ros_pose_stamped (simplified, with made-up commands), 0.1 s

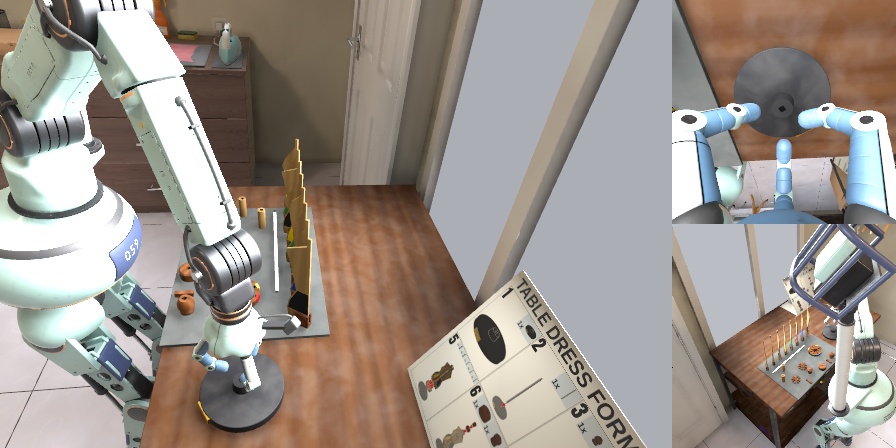R 382 -307 77, 0 -1 -100, -45 -89 0, 42, tips 0 -37 139, 22 13 133, -22 13 133. Base. Camera 501 -722 717, 5 79 -61, 100 -1 7
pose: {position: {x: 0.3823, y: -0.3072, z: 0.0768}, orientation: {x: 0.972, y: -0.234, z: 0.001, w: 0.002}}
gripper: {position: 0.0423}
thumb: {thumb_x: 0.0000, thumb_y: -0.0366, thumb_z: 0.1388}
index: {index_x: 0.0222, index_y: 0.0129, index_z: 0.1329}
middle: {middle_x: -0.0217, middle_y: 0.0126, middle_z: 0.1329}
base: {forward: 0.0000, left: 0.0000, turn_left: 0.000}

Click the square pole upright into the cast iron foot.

pose: {position: {x: 0.3848, y: -0.2986, z: 0.0768}, orientation: {x: 0.972, y: -0.234, z: 0.001, w: 0.002}}
gripper: {position: 0.0297}
thumb: {thumb_x: 0.0000, thumb_y: -0.0266, thumb_z: 0.1328}
index: {index_x: 0.0172, index_y: 0.0099, index_z: 0.1329}
middle: {middle_x: -0.0167, middle_y: 0.0096, middle_z: 0.1329}
base: {forward: -0.0024, left: -0.0080, turn_left: 0.002}
